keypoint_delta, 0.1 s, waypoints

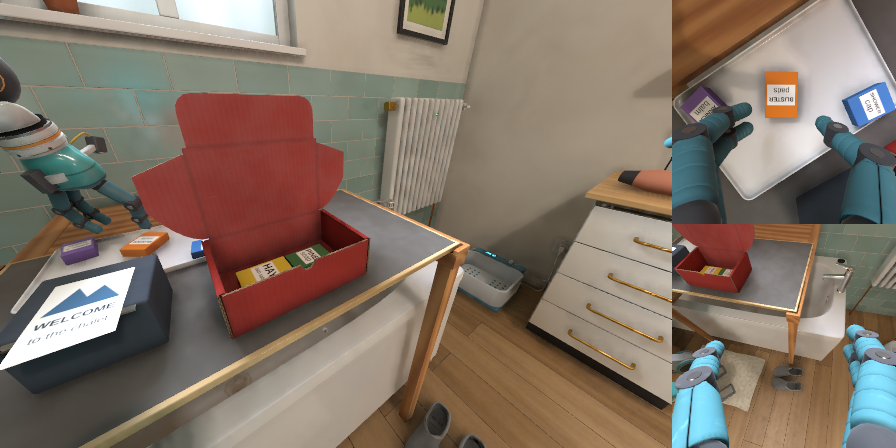R 422 45 255, -60 63 49, 63 0 77, 126, tips 0 -75 146, 12 74 147, -12 74 147. L -399 187 369, 2 94 34, 100 -1 -2, 68, tips 0 43 145, 12 -42 147, -12 -41 146. Base. Head 4 27. Camera 280, 0 46 89, 100 0 0

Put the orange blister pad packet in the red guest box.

R500500500500502500500499500t500500500i500500500m500500500 L496502513500504493491503486t500501500i500500500m500500500 B500500500 E498502
